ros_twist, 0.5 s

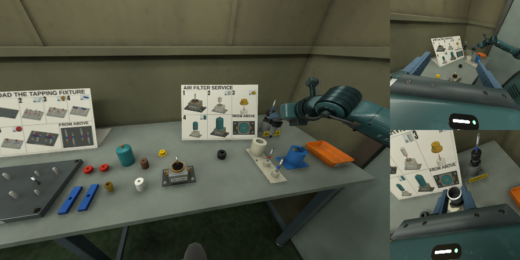R 580 -326 210, 81 2 -58, 3 -100 1, 31. L 279 280 384, 74 -67 -7, -68 -73 -11, 110. Base. Head 0 33. Camera 119 1 444, 84 0 -54, 0 -100 0

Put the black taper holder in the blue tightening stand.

right_twist: {linear: {x: -0.072, y: -0.186, z: -0.023}, angular: {x: 0.02, y: 0.00, z: -0.02}}
right_gripper: {position: 0.000}
left_twist: {linear: {x: 0.000, y: 0.000, z: 0.000}, angular: {x: 0.00, y: 0.00, z: 0.00}}
left_gripper: {position: 0.110}
cmd_vel: {linear: {x: 0.000, y: 0.000}, angular: {z: 0.000}}
head: {pan: 0.00, tilt: 0.00}
